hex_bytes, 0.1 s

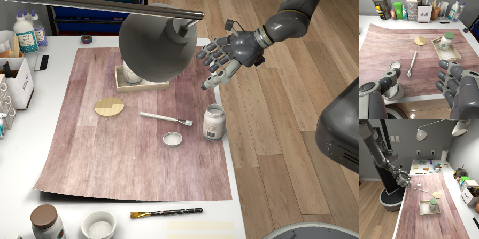R 88 697 1011, -76 65 7, 8 -1 100, 91, tips 0 -58 176, 30 56 178, 0 56 178, -30 56 178. Camera 1607, 0 66 75, 100 0 0

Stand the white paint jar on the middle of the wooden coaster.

7177597978727E6790669800800800800800800800800800800800800
